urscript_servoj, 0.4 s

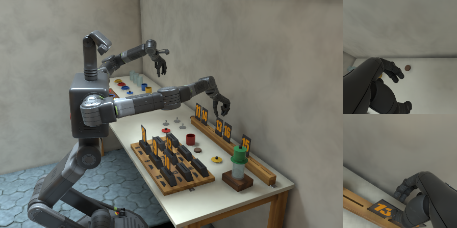R joints 100 0 -100 45 -100 57 -143, 682 38 174, -1 0 -100, 97 24 -1, 22, tips 15 28 124, 24 66 126, 7 65 125, -10 40 66, -21 39 59. L joints 106 80 -77 108 62 -106 72, 425 500 289, 0 0 -100, -57 -82 0, 49, tips 15 -15 125, 24 -79 126, 6 -78 125, -10 -40 66, -21 -39 60. Torso joints 266. Base. Camera 137 -1449 850, 16 90 -40, 98 -18 -1
servoj([1.7469, -0.0016, -1.7387, 0.7833, -1.7381, 0.9941, -2.4906]) # right
rq_move(197) # right
set_thumb([0.015, 0.028, 0.124]) # right
set_index([0.024, 0.066, 0.126]) # right
set_middle([0.007, 0.065, 0.125]) # right
set_ring([-0.010, 0.040, 0.066]) # right
set_little([-0.021, 0.039, 0.059]) # right
servoj([1.8421, 1.3912, -1.3381, 1.8818, 1.0750, -1.8437, 1.2620]) # left
rq_move(126) # left
set_thumb([0.015, -0.015, 0.125]) # left
set_index([0.024, -0.079, 0.126]) # left
set_middle([0.006, -0.078, 0.125]) # left
set_ring([-0.010, -0.040, 0.066]) # left
set_little([-0.021, -0.039, 0.060]) # left
set_torso([0.266])
set_base([0.000, 0.000, 0.0000])

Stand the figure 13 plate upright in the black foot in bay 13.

servoj([1.7303, -0.0132, -1.7352, 0.7473, -1.7356, 0.9729, -2.5251]) # right
rq_move(198) # right
set_index([0.024, -0.078, 0.126]) # left
